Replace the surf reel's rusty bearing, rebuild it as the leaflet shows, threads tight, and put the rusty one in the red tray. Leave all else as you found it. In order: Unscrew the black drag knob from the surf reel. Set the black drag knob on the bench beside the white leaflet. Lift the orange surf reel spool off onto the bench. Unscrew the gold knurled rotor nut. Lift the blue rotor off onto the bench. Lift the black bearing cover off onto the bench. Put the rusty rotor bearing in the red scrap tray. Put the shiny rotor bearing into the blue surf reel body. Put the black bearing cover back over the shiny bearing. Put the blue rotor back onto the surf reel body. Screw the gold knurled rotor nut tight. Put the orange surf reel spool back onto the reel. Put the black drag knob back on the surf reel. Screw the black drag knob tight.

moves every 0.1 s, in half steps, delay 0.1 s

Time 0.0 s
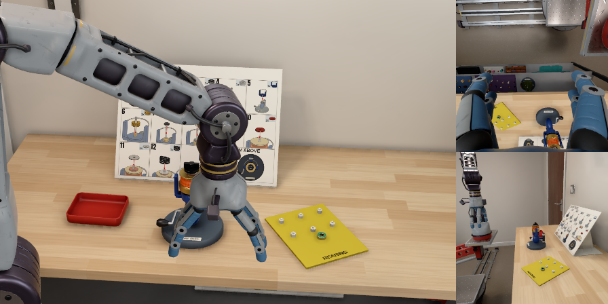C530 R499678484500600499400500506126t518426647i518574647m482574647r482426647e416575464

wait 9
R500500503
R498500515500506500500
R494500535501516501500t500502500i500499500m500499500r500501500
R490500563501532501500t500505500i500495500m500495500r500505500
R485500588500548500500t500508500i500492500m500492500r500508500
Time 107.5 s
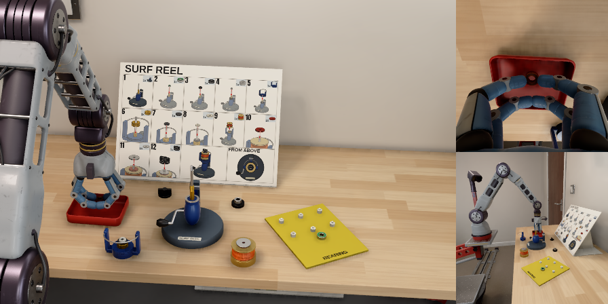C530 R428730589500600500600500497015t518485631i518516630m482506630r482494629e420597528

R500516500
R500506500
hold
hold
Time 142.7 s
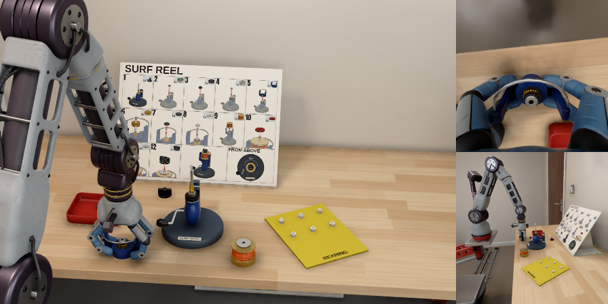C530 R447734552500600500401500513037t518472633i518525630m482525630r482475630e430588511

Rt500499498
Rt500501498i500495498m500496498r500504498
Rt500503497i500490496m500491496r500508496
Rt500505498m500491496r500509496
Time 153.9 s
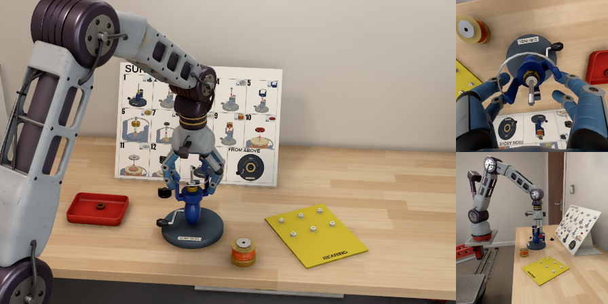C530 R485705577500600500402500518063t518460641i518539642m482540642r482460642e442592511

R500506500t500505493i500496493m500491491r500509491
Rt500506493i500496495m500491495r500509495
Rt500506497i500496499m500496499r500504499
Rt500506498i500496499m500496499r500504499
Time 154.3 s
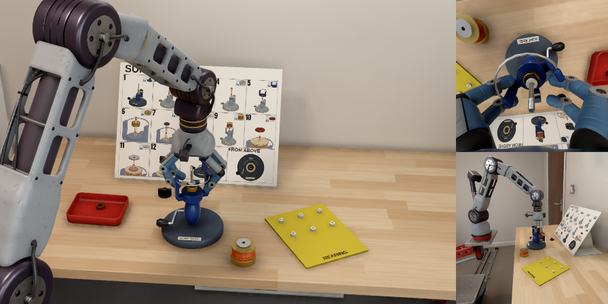C530 R485707577500600500402500518047t518468632i518531631m482528631r482472631e442592511

Rt500505500i500495500r500502500
Rt500497503i500496499m500495499r500505499
Rt500502498i500488497m500488497r500512497
Rt500504499i500498500m500498500r500502500
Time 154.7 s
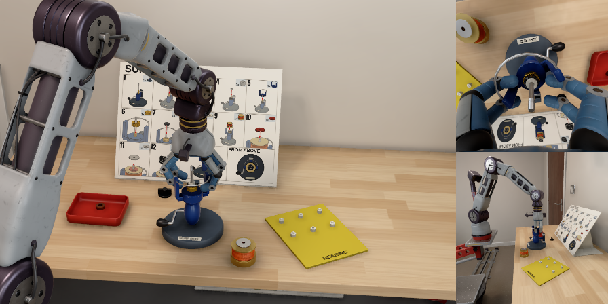C530 R485706577500600500402500518038t518472632i518527631m482525630r482475631e442592511

Rt500508498i500497501m500498501r500503501
Rt500509500i500496501m500497501r500503501
Rt500510500i500495500m500496501
Rt500503500i500495500m500495500r500505500
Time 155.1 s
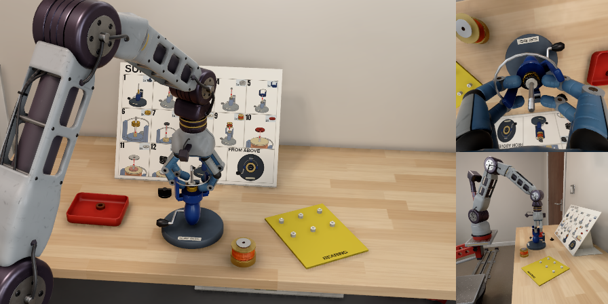C530 R485706577500600500402500518024t518480631i518520631m482519630r482481630e442592511

Rt500498500i500499500m500499500r500501500
Rt500501498i500494497m500496498r500504498
Rt500505496i500490494m500492495r500508495
Rt500508495i500488493m500490494r500510494
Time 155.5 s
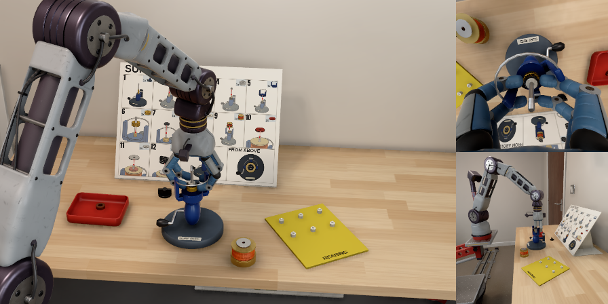C530 R485706577500600500402500518021t518481630i518518630m482515629r482486629e442592511

Rt500507496i500489494r500507496
Rt500509497i500487495m500494499r500506499
hold
hold
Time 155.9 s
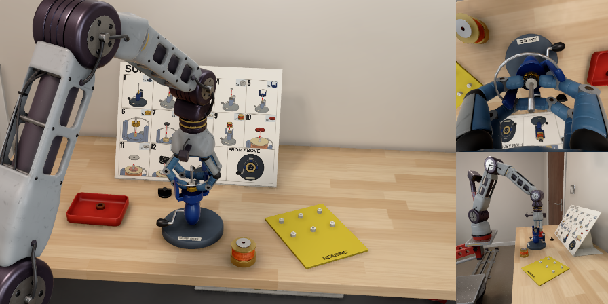C530 R485707577500600500402500518019t518482630i518517630m482507626r482494626e442592511

hold
R507500496500550500500t500506497i500490496m500501500r500499500
R515500492500600500500t500505498i500492497m500502501r500498501
R515500489499618501500t500504499i500494498m500503502r500497502
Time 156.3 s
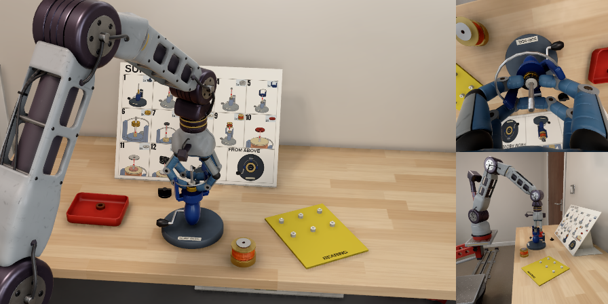C530 R486706576500600500409500542019t518482631i518517631m482507627r482493627e443592511

R512500486499618501500t500501499i500497499m500506503r500494503
R509502483500620500500t500502499i500496498m500505502r500495502
R507502483500620500500
R502500482500620500500t500504498i500493497m500499499r500501499
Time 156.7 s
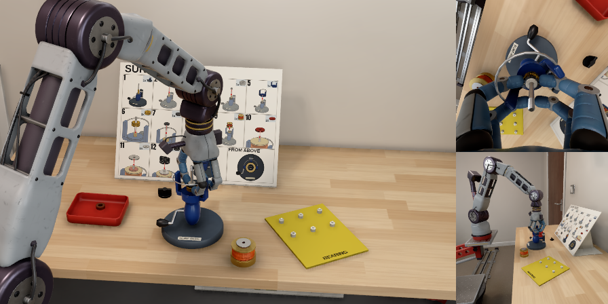C530 R489706573500600500474500597020t518482631i518518631m482512629r482488629e444591509

R498500480500620500500t500507497i500489495m500494497r500506497
R494500481500620500500t500509495i500485493m500490495r500510495
R489500485499620501500
R486500488499620501500t500508496i500486493m500496498r500504498
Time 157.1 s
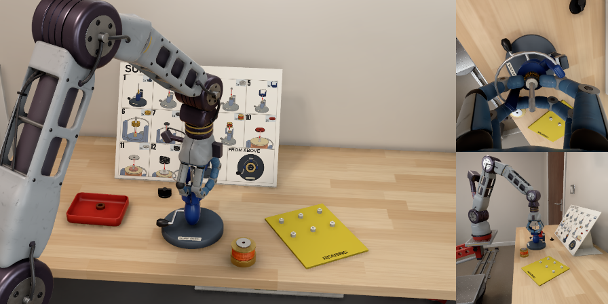C530 R488707570500600500559500581019t518483630i518517631m482507626r482493626e443590507

R485500489499618501500t500504499i500492497m500503502r500497502
R483500493500618500500t500503498i500493497m500504502r500496502
R482500498500620500500t500503498i500494497
R480500502499620501500t500503498i500495498m500503501r500497501
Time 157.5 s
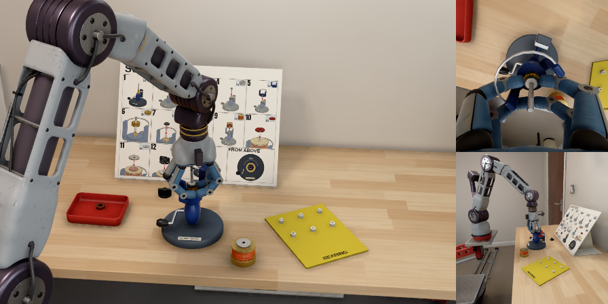C530 R485707568500600500598500518019t518482631i518517631m482508628r482492628e441589506

R481500506499620501500i500494498m500501501r500499501
R484500509500620500500t500505498i500492497m500499500r500501500
R487500512500620500500t500506497i500490495m500496498r500504498
R489500515499620501500t500507497i500489495
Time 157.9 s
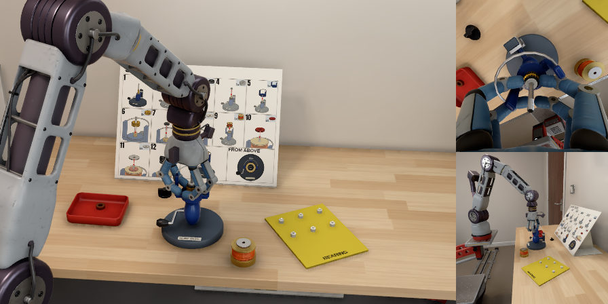C530 R481707569500600500576500435020t518482631i518517631m482510629r482490629e440588506

R493502517499620501500i500490495
R498500518500620500500t500506498r500501500
R500500518500612500500t500504498i500493497m500501500r500500501
R502500511499572501500t500501499i500497499m500501500r500500501
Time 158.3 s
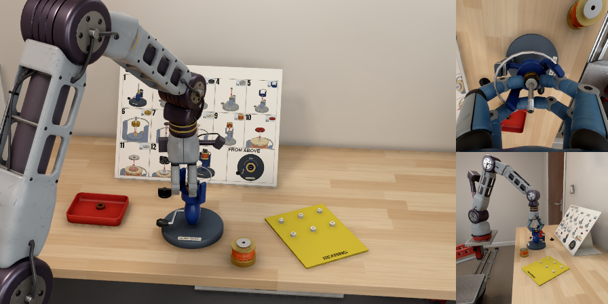C530 R480707573500600500487501401019t518482631i518517630m482507627r482492627e439589508

R501500504499530501500t500500499i500500501r500500499
R501502501500508500500t500499500i500501500r500499499
R500502500m500501500
Rt500499500i500501499m500502500r500498500
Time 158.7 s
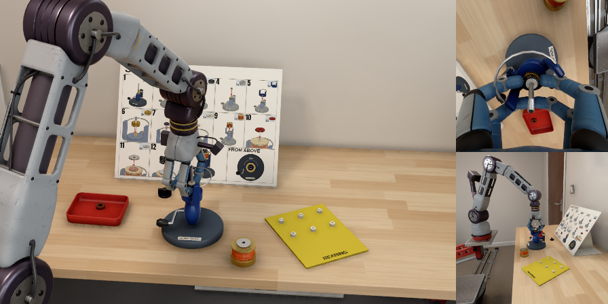C530 R480707574500600500465500406022t518481631i518519631m482508627r482492627e440590509

Rt500497499i500503499m500504500r500496500
R500500500t500493500i500507500m500510502r500490502
Rt500495500i500505500m500511503r500489503
Rt500499500i500502500m500509503r500491503
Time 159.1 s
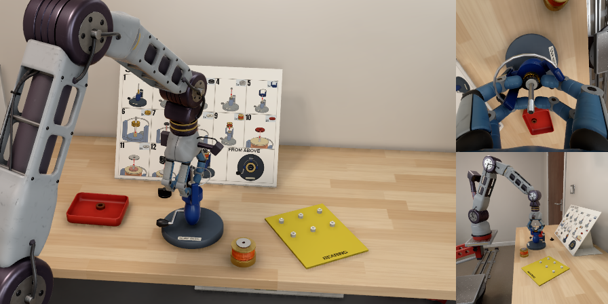C530 R480707574500600500465500406028t518477630i518522630m482512627r482488627e440590509

R500500500500492500500t500502500i500499500r500494502
R499500493500450500500i500498500m500503501
R498500486500406500500
R501500480501384499500
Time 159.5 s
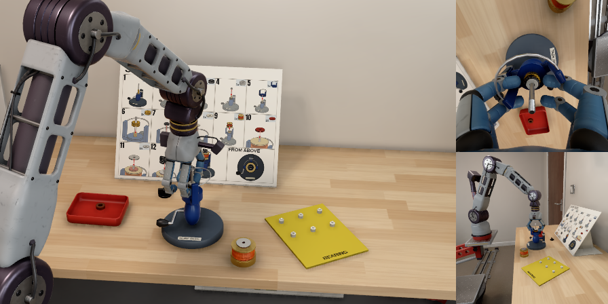C530 R480707573500600500479500402031t518477631i518523631m482521630r482478630e440590508

R505500482501380499500
R509498483500380500500
R512500486500378500500
R515500489501378499500
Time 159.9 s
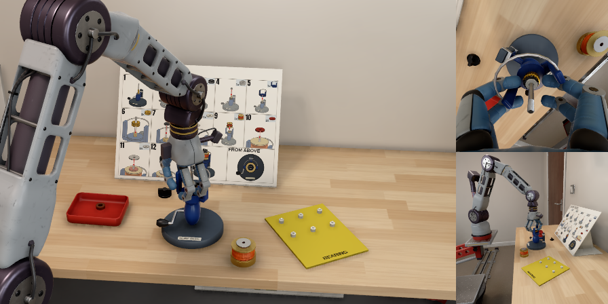C530 R481707570500600500561500421030t518477631i518522631m482522630r482478630e439588506

R517500492501380499500
R519500497500380500500
R520500501500378500500
R518500505500378500500
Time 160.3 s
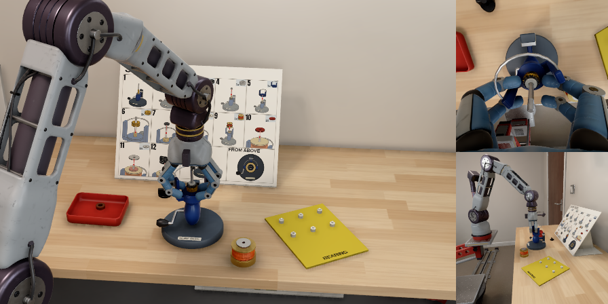C530 R485707568500600500600500510030t518477631i518522631m482522630r482478630e441589506

R515500508500380500500
R514502512500380500500
R511500515503378500500
R508500517501378499500
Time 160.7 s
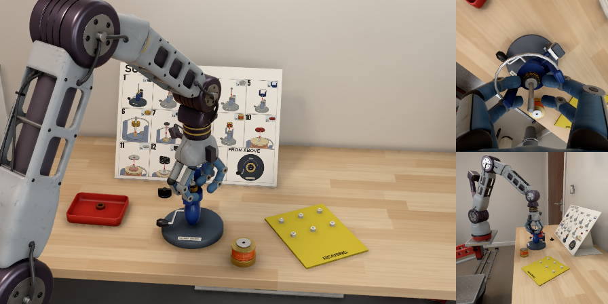C530 R488707570500600500555500584030t518477631i518522631m482522630r482478630e443590508

R503498519501380499500
R499500520500380500500
R495502518500378500500
R491502517500378500500
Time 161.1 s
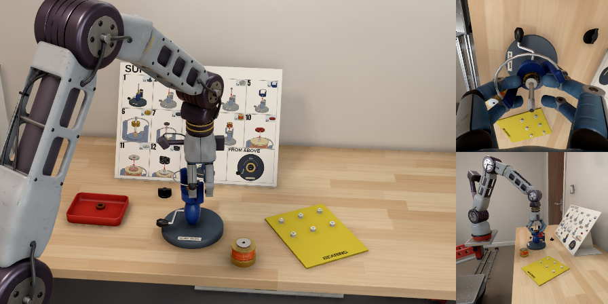C530 R489706573500600500480500598030t518477631i518522631m482522630r482478630e444591509

R488500514501380499500
R485500511501380499500
R484500506500378500500
R481500503500378500500
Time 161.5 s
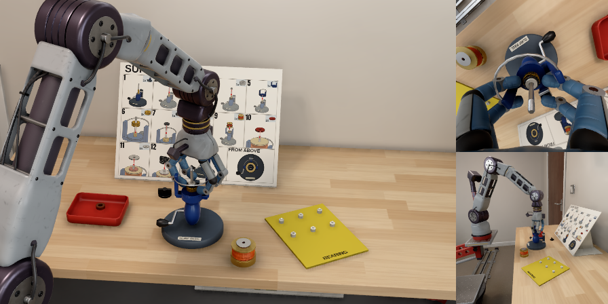C530 R486707576500600500411500546030t518477631i518522631m482522630r482478630e443592511

R482500500501380499500t500502500i500498500m500499500r500501500
R482498495501380499500t500506500i500495500m500495500r500505500
R485498492500388500500
R490500495500428500500i500495500m500495500r500505500
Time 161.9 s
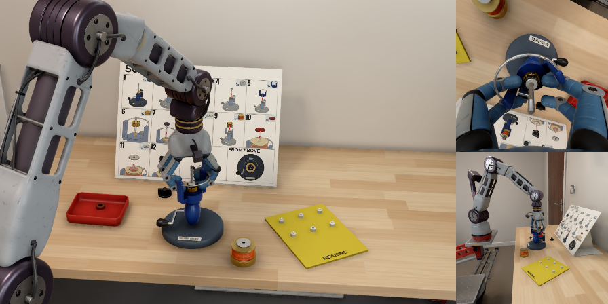C530 R482706576500600500413500450024t518480631i518520631m482520630r482480630e441591510

Rt500498500i500499500m500495500r500505500
R499500499500496500500t500501498i500496498m500497498r500503498
Rt500504497i500491495m500493496r500507496
R501500501500508500500t500508495i500488493m500491494r500509494
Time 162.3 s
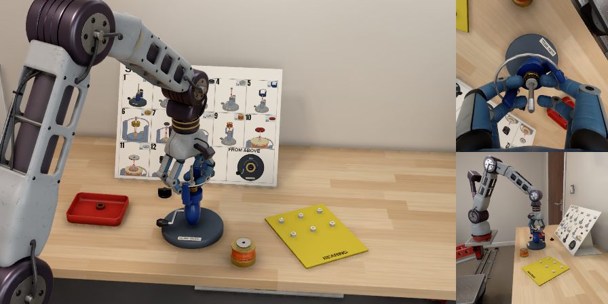C530 R481707576500600500426500433021t518480630i518518630m482514629r482485629e440591510

R507500505500550500500i500489495
R514500506500594500500t501509497i500487495m500493498r500506498
R518500505500616500500m500496500r500504500
R518500502499620501500
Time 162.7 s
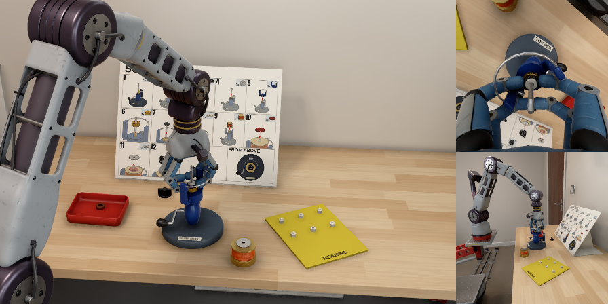C530 R483707577500600500404500472019t518482630i518517630m482506625r482493625e442591511

R520500498499622501500
R519500494500622500500i500489495m500499500r500501500
R516500488500620500500t499506497i500490495m500501500r500499500
R514500485500620500500t499505497i500492496m500502501r500498501
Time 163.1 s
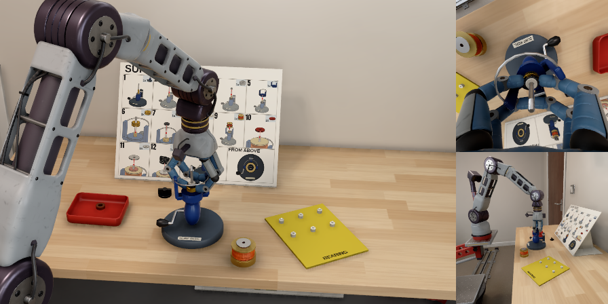C530 R487707576500600500418500558019t519482631i518517631m482507627r482493627e443592511

R509502483499620501500t500504498i500493497m500503501r500497501
R507502483499620501500t500503499m500503502r500497502
R502500482500620500500
R498500480500620500500t500504498i500492497m500501500r500499500
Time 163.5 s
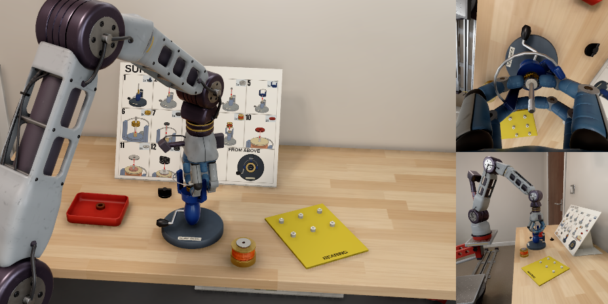C530 R489707573500600500493500600020t518482631i518517631m482510628r482490628e444591509

R494502481499622501500t500505497i500491496m500499499r500501499
R491502484499622501500
R488500487500620500500t500506498i500490496m500498499r500503499
R485500489500620500500t500507497i500489495m500497498r500503498
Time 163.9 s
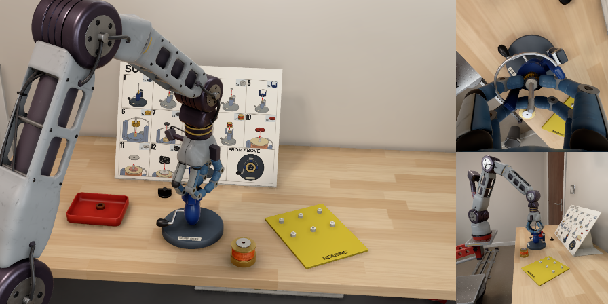C530 R488707569500600500566500575019t518482630i518517630m482509628r482490628e443590507

R483500493499620501500
R482500498499620501500t500506497m500498499r500501499
R480500502499620501500m500500501
R481500506499620501500i501490496r500500501
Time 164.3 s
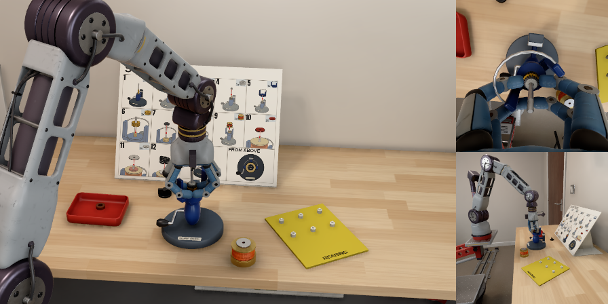C530 R484707568500600500600500497019t518482631i518517630m482507626r482493626e441589505

R484500509499622501500t500505498i501491496m500501501r500499501
R487502512499622499500
R489502515499620499500t500504498i501492497m500502501r500498501
R492500518499620501500i501493497
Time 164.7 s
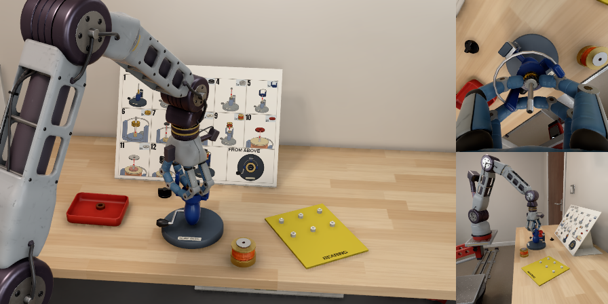C530 R481707569500600500560500420019t518482631i518517630m482508627r482492627e439588506

R496500520500622503500i501493497m500502501r500498501
R500502518500614500500t500503498i500495498m500501500
R502502511500574500500t500501500i500498500m500499500r500501500
R501502504500530500500t500499500i500499500m500499500r500501500
